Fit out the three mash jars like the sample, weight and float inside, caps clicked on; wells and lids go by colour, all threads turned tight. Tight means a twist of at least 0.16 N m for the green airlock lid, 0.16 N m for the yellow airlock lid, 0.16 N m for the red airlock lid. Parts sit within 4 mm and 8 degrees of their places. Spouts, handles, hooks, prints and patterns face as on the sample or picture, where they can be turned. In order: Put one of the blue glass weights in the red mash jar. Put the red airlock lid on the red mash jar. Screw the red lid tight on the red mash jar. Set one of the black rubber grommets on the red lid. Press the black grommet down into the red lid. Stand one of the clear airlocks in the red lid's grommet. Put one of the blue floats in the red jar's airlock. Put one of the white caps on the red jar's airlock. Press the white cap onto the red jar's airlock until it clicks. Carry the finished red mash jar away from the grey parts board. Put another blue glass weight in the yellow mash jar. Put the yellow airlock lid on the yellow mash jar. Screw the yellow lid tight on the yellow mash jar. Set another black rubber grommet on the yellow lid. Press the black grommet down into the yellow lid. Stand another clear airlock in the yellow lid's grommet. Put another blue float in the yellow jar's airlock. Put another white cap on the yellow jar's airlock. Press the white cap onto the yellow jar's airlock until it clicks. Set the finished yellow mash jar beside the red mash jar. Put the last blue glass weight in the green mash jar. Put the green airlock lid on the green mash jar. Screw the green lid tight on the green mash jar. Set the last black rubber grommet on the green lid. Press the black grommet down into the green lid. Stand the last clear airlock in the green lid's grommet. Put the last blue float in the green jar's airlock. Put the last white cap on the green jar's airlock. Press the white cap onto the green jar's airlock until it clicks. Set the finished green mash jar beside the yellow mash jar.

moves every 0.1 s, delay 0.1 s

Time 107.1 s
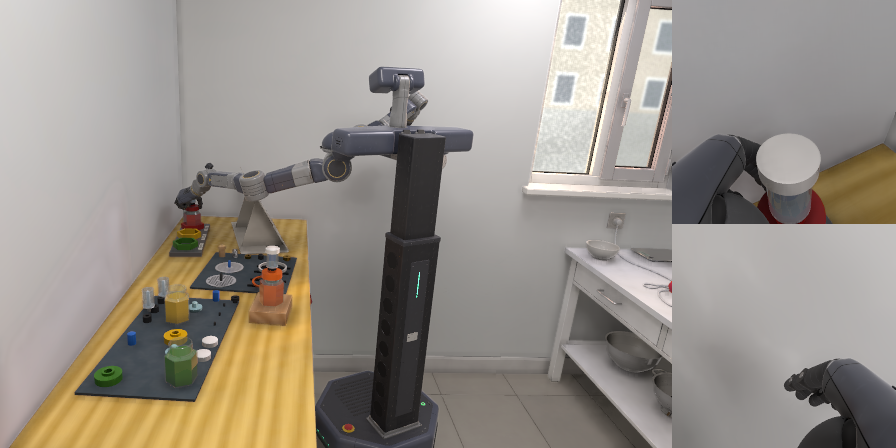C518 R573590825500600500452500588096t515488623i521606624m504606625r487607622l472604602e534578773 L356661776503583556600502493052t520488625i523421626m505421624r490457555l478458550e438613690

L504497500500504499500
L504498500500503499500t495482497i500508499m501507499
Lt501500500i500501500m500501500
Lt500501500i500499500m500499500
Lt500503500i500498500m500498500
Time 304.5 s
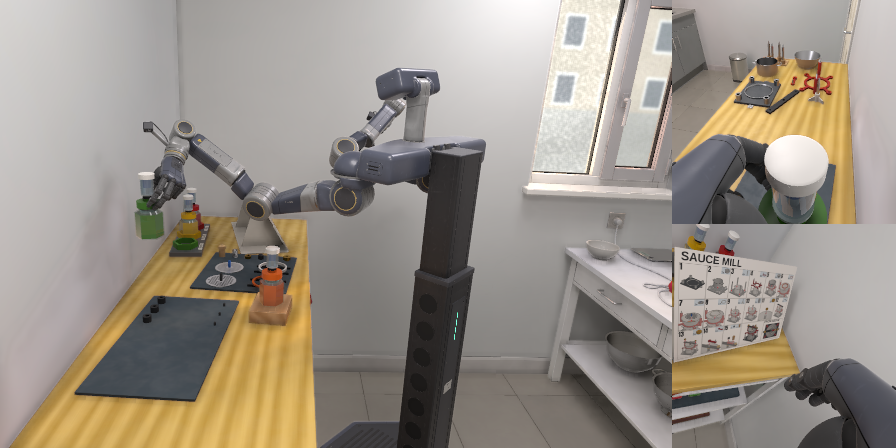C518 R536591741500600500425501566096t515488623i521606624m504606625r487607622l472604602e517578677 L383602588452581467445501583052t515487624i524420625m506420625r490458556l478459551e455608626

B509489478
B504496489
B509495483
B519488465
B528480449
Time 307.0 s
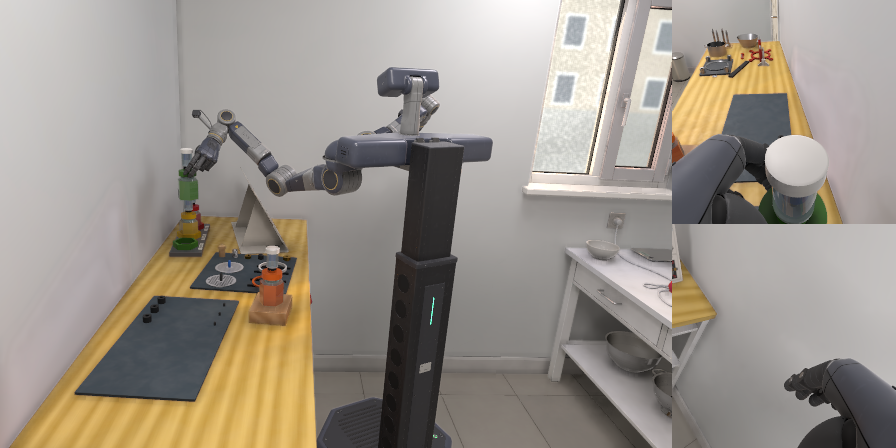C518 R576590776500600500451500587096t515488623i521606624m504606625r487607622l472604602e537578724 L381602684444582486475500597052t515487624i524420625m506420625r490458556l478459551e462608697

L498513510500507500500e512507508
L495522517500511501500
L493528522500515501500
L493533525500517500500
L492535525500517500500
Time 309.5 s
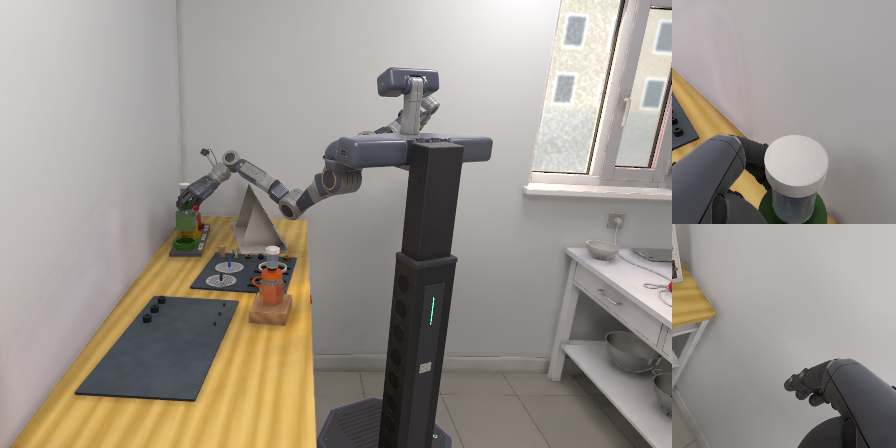C518 R576590776500600500451500587096t515488623i521606624m504606625r487607622l472604602e537578724 L370640711446582520535500594052t515487624i524420625m506420625r490458556l478459551e473629696

L501493500e494501494
L500491500501500502500e489501490
L499490500501500502500e487501488
L500491500502500501500e485501486
L501493500e484501483
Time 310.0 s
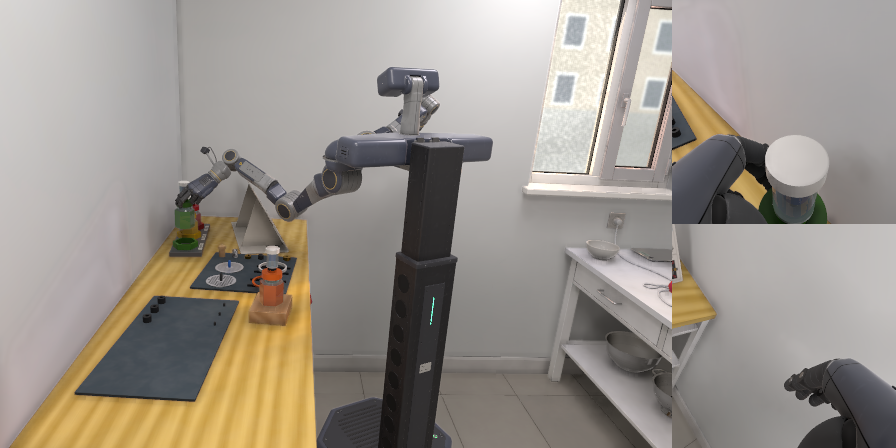C518 R576590776500600500451500587096t515488623i521606624m504606625r487607622l472604602e537578724 L369637712444580521535500594052t515487624i524420625m506420625r490458556l478459551e470630692

L502497500e484501482
L504501499499500500500e486501482
L505503498499500499500e488501484
L505503498499501498500e490500487
L504503497e492499491
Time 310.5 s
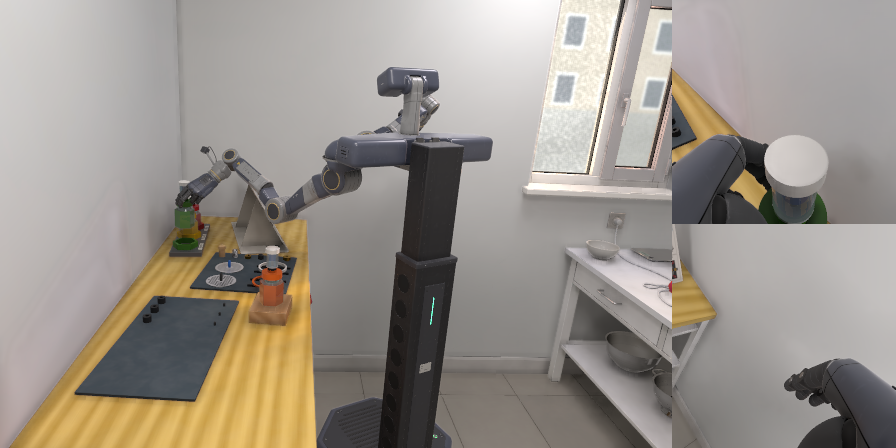C518 R576590776500600500451500587096t515488623i521606624m504606625r487607622l472604602e537578724 L369638712444580521535499594052t515487624i524420625m506420625r490458556l478459551e463632683

L503500498499500499500e496498495
hold
hold
L502497499
Le497498497
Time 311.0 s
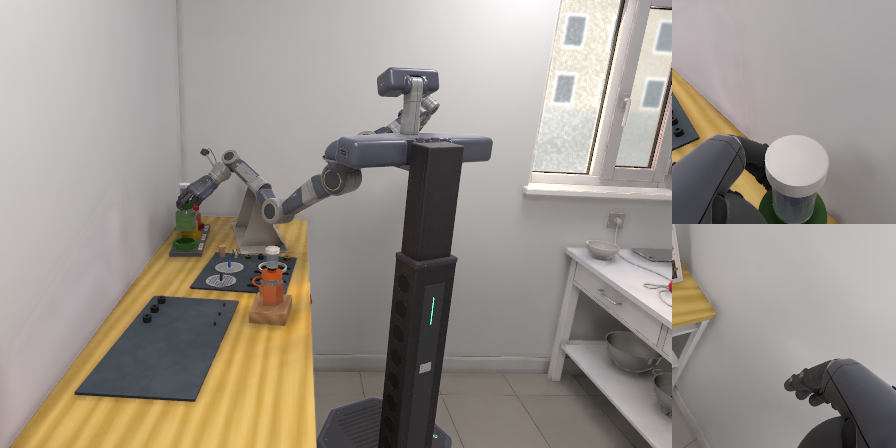C518 R576590776500600500451500587096t515488623i521606624m504606625r487607622l472604602e537578724 L370640712446582520535500594052t515487624i524420625m506420625r490458556l478459551e461632680

Le491496490
Le487494486
L502496499e487492485
Le488491486
Le487489486
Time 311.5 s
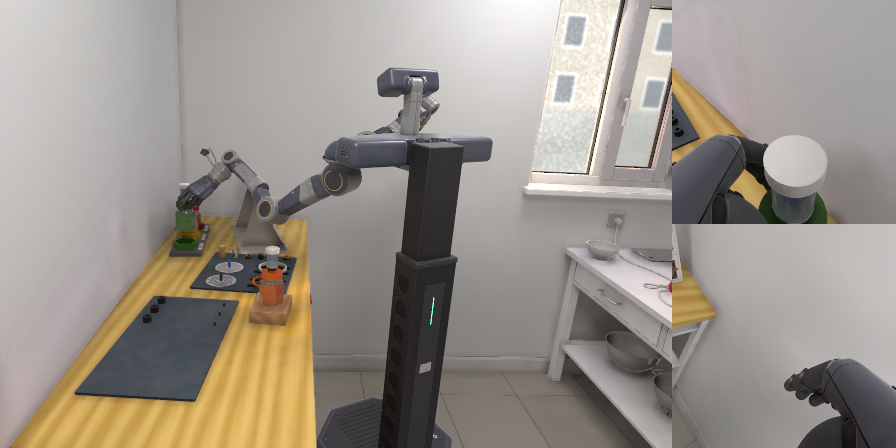C518 R576590776500600500451500587096t515488623i521606624m504606625r487607622l472604602e537578724 L369640711446582520535500594052t515487624i524420625m506420625r490458556l478459551e456630674

Le488489486
Le488488487
Le488486487
Le489485488
Le492487492
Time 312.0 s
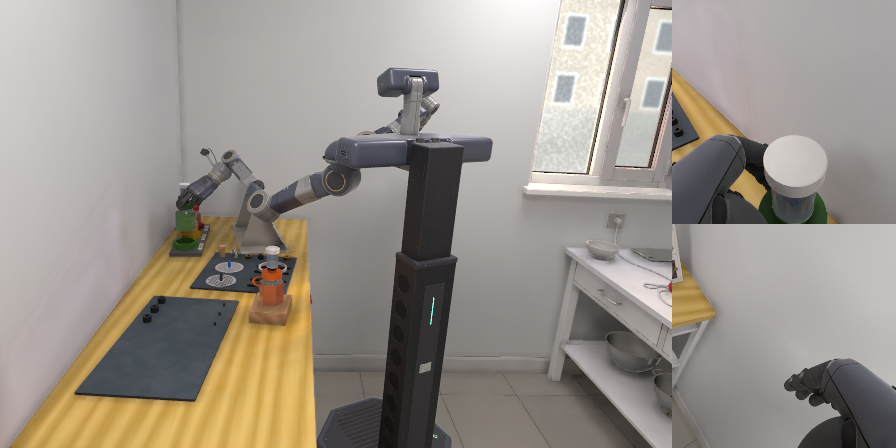C518 R576590776500600500451500587096t515488623i521606624m504606625r487607622l472604602e537578724 L370640712446582520535500594052t515487624i524420625m506420625r490458556l478459551e449624667

hold
hold
hold
L501503504500503501500
L499510508500506501500
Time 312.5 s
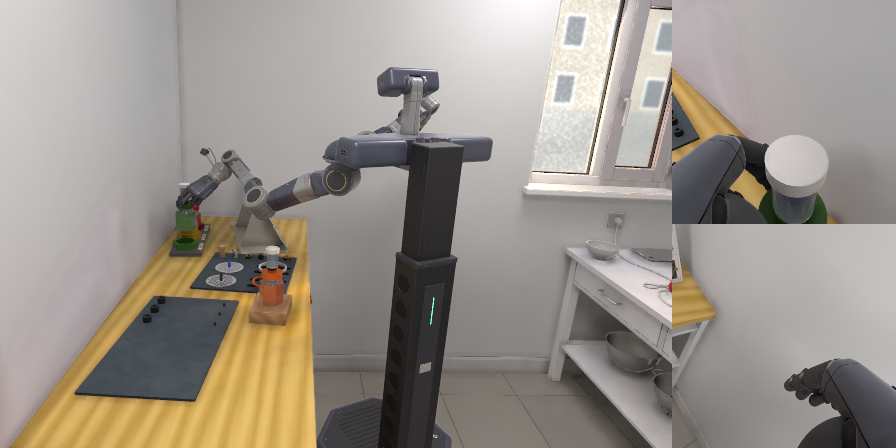C518 R576590776500600500451500587096t515488623i521606624m504606625r487607622l472604602e537578724 L370640711446582520535500594052t515487624i524420625m506420625r490458556l478459551e447621664

L497517512500509500500
L495520515501511500500
L496517513501509501500t503467492i499517497m499515497r500499500
L498511508500506501500
L500503504
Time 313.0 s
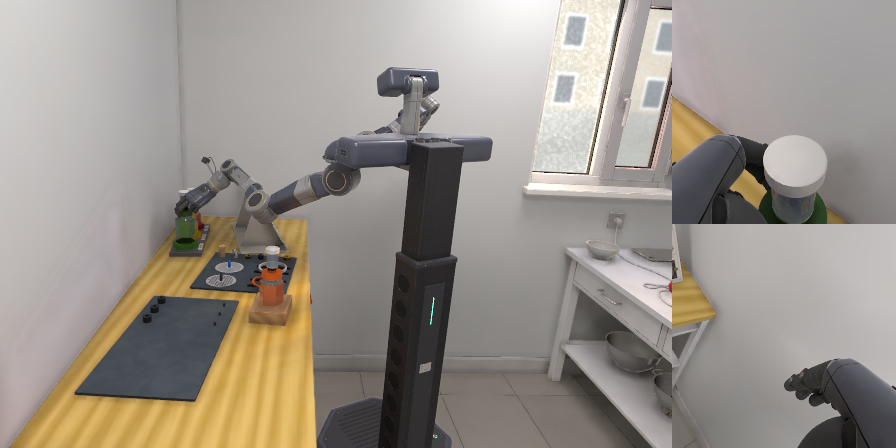C518 R576590776500600500451500587096t515488623i521606624m504606625r487607622l472604602e537578724 L367649718450582529549500587052t515487624i524420625m506420625r490458556l478459551e449625664

L502498500500501500500
L503496499
hold
hold
hold
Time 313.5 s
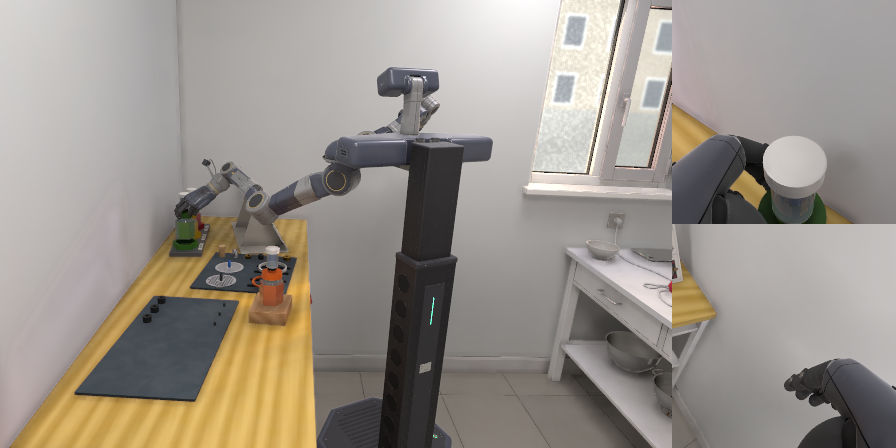C518 R576590776500600500451500587096t515488623i521606624m504606625r487607622l472604602e537578724 L366651720450582530551500586052t514487624i524420625m506420625r490457556l478459551e450625664

hold
L502497499
hold
L502500499
L502504498500500499500
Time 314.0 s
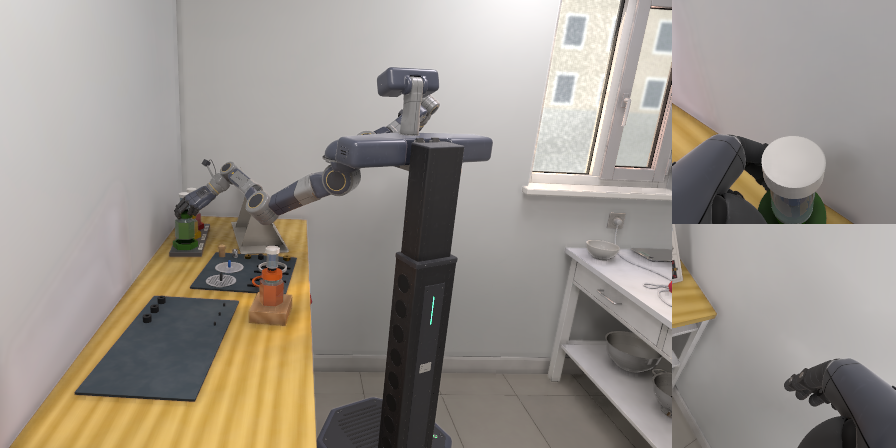C518 R576590776500600500451500587096t515488623i521606624m504606625r487607622l472604602e537578724 L366651720450582530551500586052t514487624i524420625m506420625r490457556l478459551e450625664

L502507498t505467492
L502507499500499499500
L502507499
L503506499
L503503499
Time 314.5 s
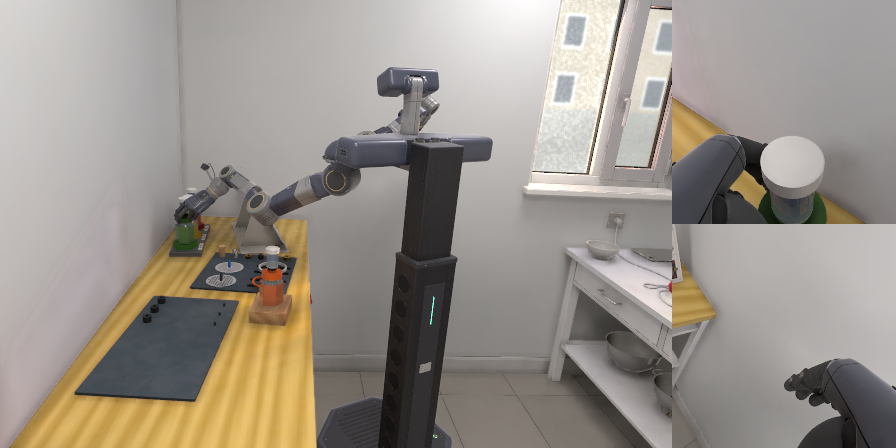C518 R576590776500600500451500587096t515488623i521606624m504606625r487607622l472604602e537578724 L366656719452583529551499586052t514487624i524420625m506420625r490457556l478459551e450626665

hold
hold
L502500499
L502504499
L502506499500502500500
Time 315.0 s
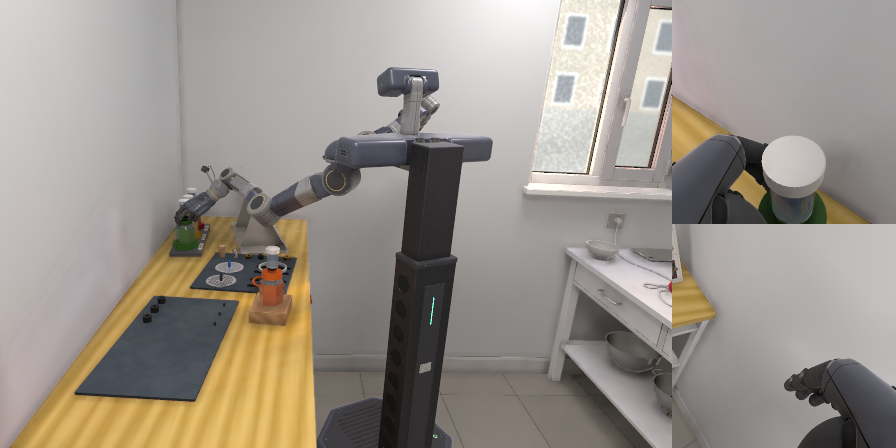C518 R576590776500600500451500587096t515488623i521606624m504606625r487607622l472604602e537578724 L366658719452583529551499586052t514487624i524420625m506420625r490457556l478459551e451627665

L502504499500504500500
L502501498500508501500
L501499498500512501500e499506482
L501499498500515500500
L500498498501517499500
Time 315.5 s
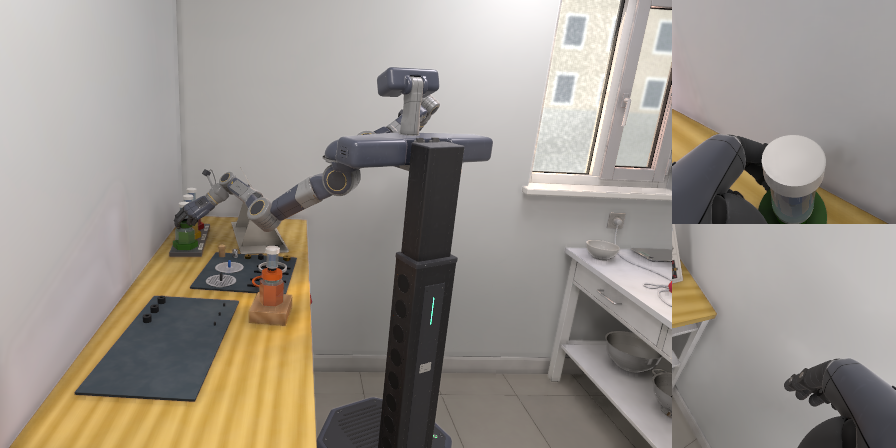C518 R576590776500600500451500587096t515488623i521606624m504606625r487607622l472604602e537578724 L366661719455582534560500580052t515487624i524420625m505420625r490457556l478459551e451630660

L500498498501518500500
L500499498500518500500
L500498498500518500500
L500498499500517500500
L500498499501517500500
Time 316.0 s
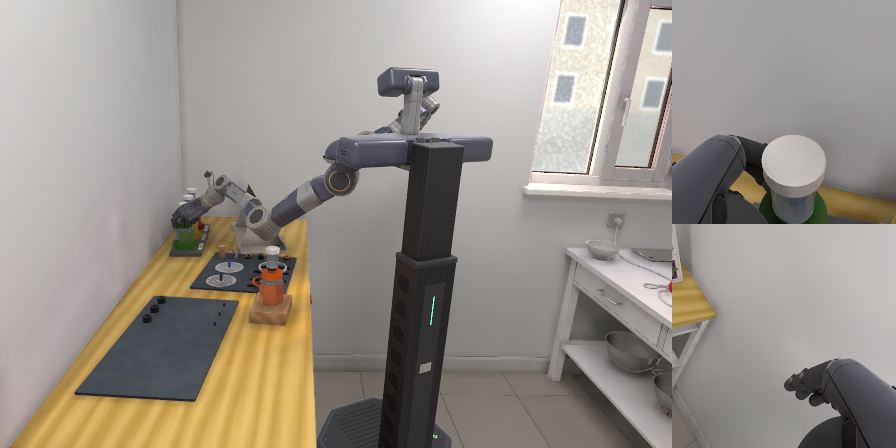C518 R576590776500600500451500587096t515488623i521606624m504606625r487607622l472604602e537578724 L366661719468583547582499557052t517487624i524420625m505421625r490457556l478459551e452635649

L500498499501517500500e499499486
L500498499501515500500
L501498499500511500500t500467492
L501498500500507499500
hold
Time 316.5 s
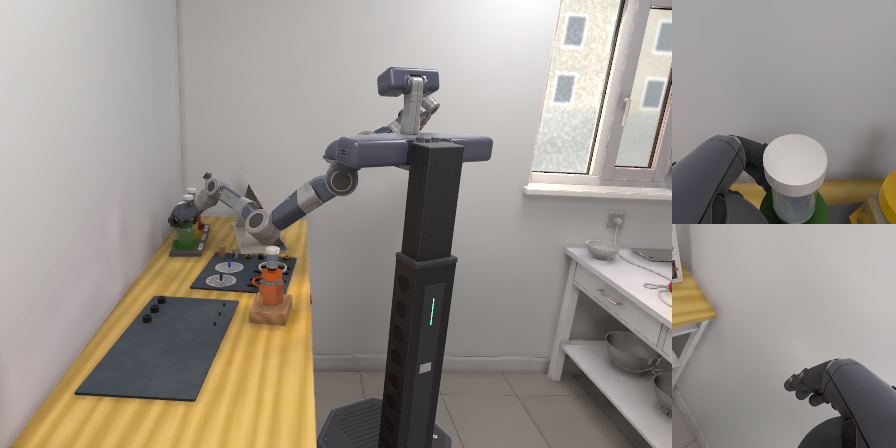C518 R576590776500600500451500587096t515488623i521606624m504606625r487607622l472604602e537578724 L365661718481582553594500533052t519488625i524420625m505422625r490457556l478459551e453635642

Lt497466492m501512498
L502497500501501500500
Lt496466492
hold
L502499500t496474495i499513498m501509498
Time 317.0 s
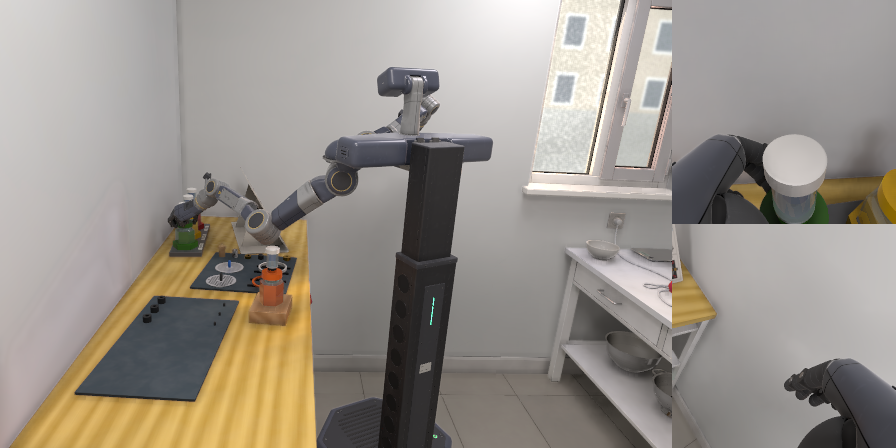C518 R576590776500600500451500587096t515488623i521606624m504606625r487607622l472604602e537578724 L365661718482583553595500532052t518488625i524420625m505422625r490457556l478459551e453635642

Lt499491500i500504500m500503500
Lt500501500i500499500m500499500
Lt500502500i500498500m500498500
L502499501t500503499i500497500m500497500
Lt500504499i500496500m500496500
Lt499510499i500489500m501488500r500502503l500500503
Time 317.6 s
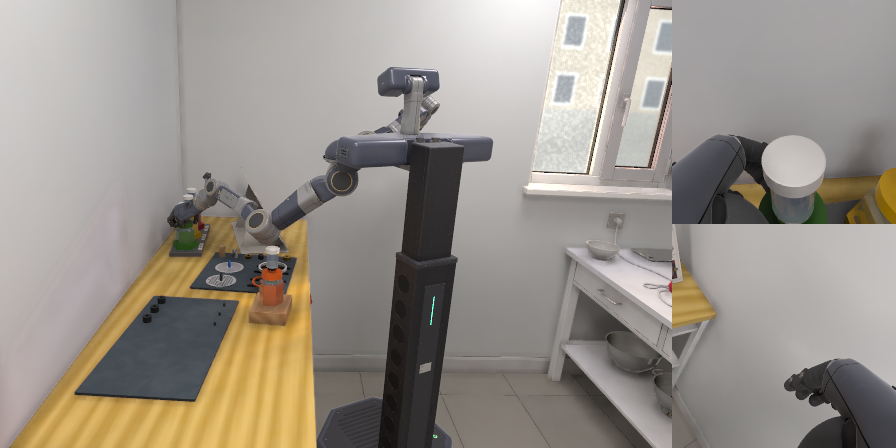C518 R576590776500600500451500587096t515488623i521606624m504606625r487607622l472604602e537578724 L366660719483582554595499531059t518491624i524417625m504418625r490457556l478459551e453635642

Lt498507500i500492500m502487500r500503504l500501503
Lt498504500i500496500m501494500r500502506l501502506
Lt498500500m501500500
Ll500500503
Lt499499500r500500502l500500502
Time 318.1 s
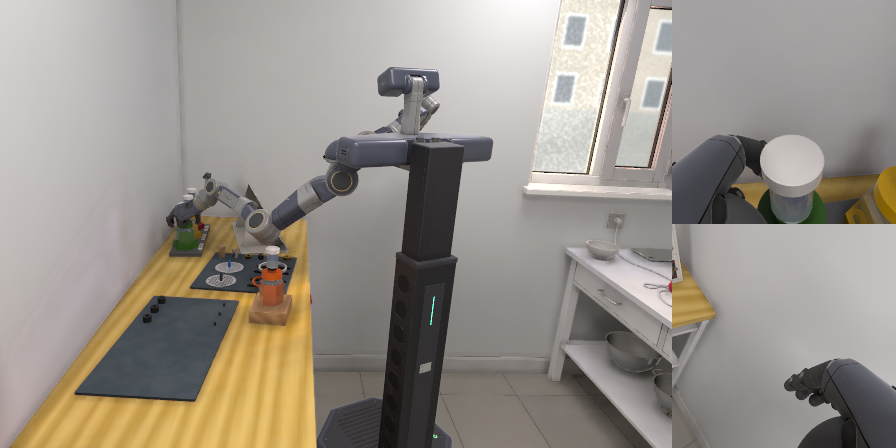C518 R576590776500600500451500587096t515488623i521606624m504606625r487607622l472604602e537578724 L366661719483582554595499531076t516499624i524408625m506408625r490460563l479460557e453635642

L502498498m500501500r500500502
L503493494r500500502
L505486489r500500502l500500501
L506482485
L506480484
L506482486e498496489
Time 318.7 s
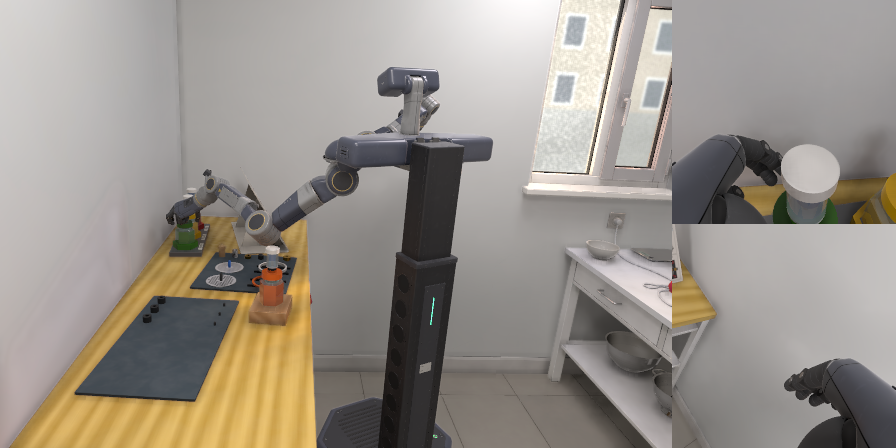C518 R576590776500600500451500587096t515488623i521606624m504606625r487607622l472604602e537578724 L367656715483582554595499531075t515498624i524408625m506408625r490460566l478461559e453635639

L505485489
L503491493
hold
hold
hold
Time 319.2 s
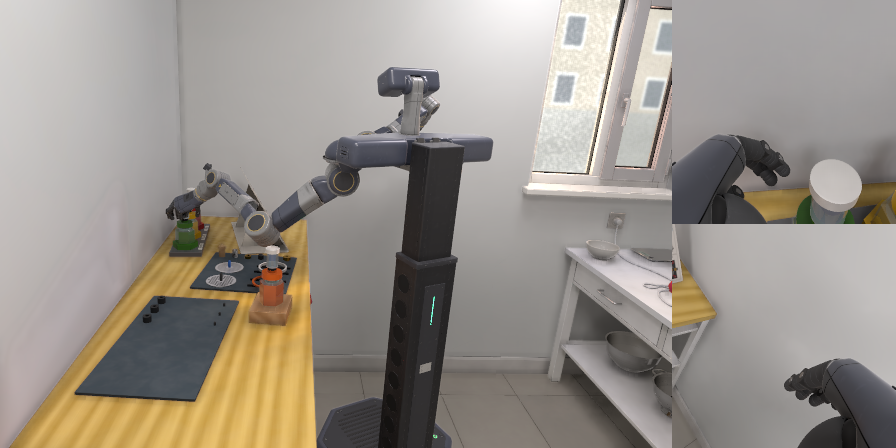C518 R576590776500600500451500587096t515488623i521606624m504606625r487607622l472604602e537578724 L368650710483582554595499531075t515498624i524408625m506408625r490460566l478461560e453634635

hold
hold
L501499500
hold
L502499500
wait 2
L502490497t500499500i500501500m500501500
L503479493
L505467489
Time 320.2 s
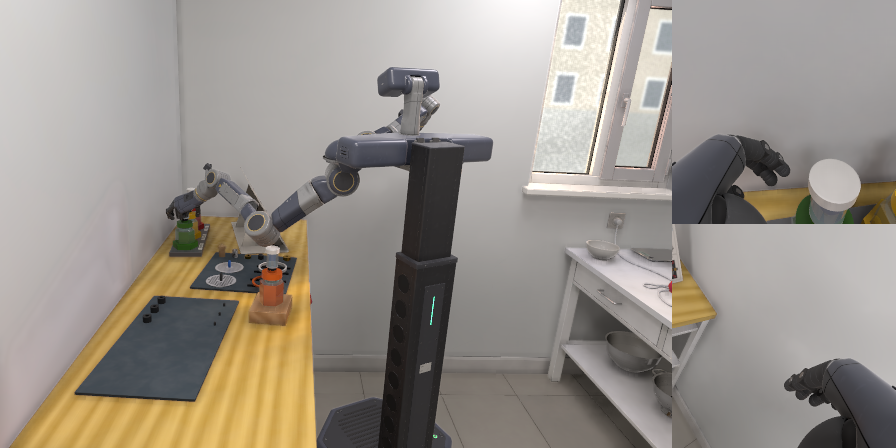C518 R576590776500600500451500587096t515488623i521606624m504606625r487607622l472604602e537578724 L369649710483582554595499531075t515498624i524408625m506409625r490460566l478461560e453634635

L506459486e491484492
L506455484e490481491
L506457485e491481493
L505467488
L504478492
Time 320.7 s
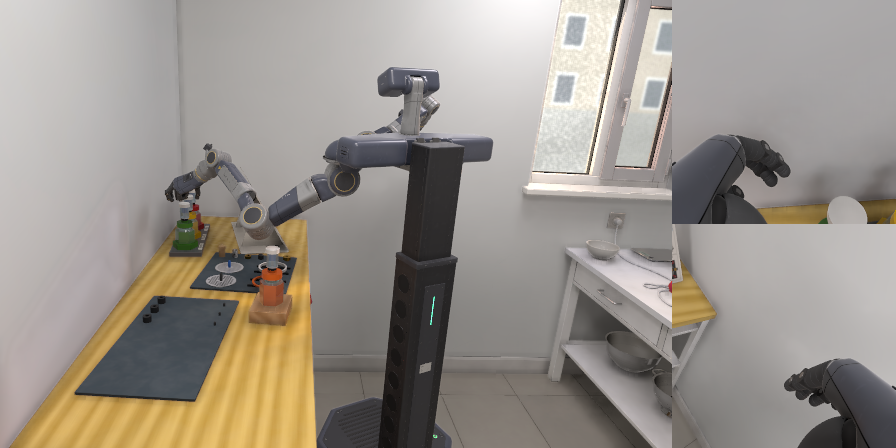C518 R576590776500600500451500587096t515488623i521606624m504606625r487607622l472604602e537578724 L371629703483582554595499531074t515498624i524409625m506409625r490460566l478461560e449626630

L503489496
L502495499
hold
hold
hold
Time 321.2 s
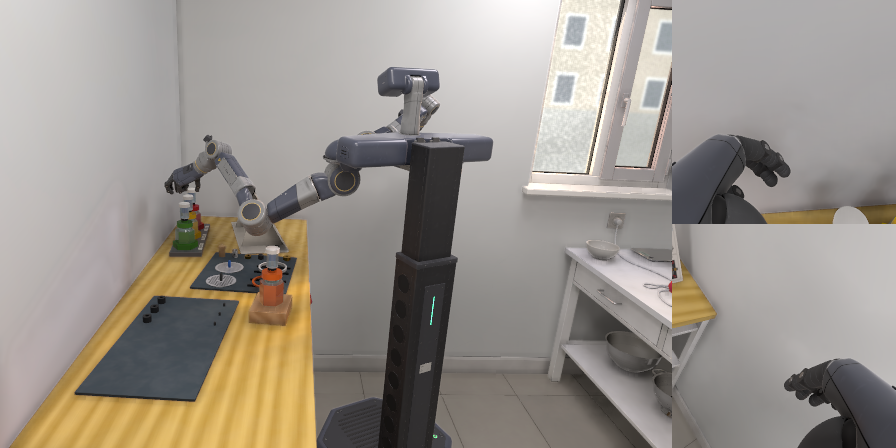C518 R576590776500600500451500587096t515488623i521606624m504606625r487607622l472604602e537578724 L371623701483582554595499531074t515498624i524409625m506409625r490460566l478461560e448624630

hold
hold
hold
hold
hold
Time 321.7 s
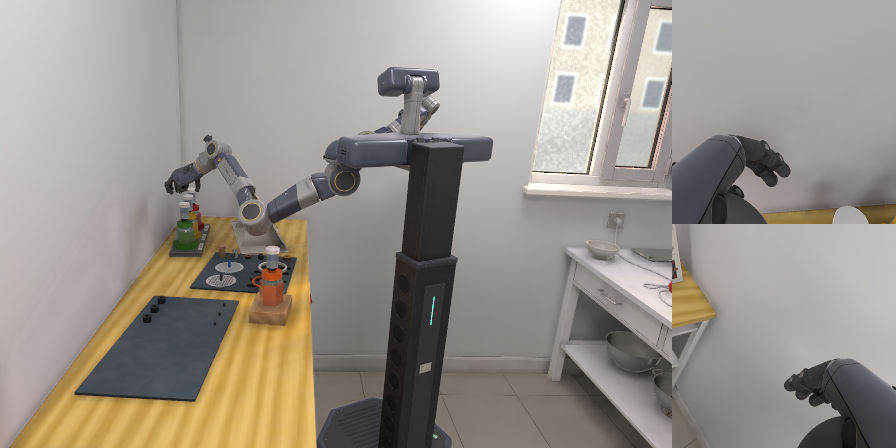C518 R576590776500600500451500587096t515488623i521606624m504606625r487607622l472604602e537578724 L372623701483582554595499531074t515498624i524409625m506409625r490460566l478461560e448624630

done
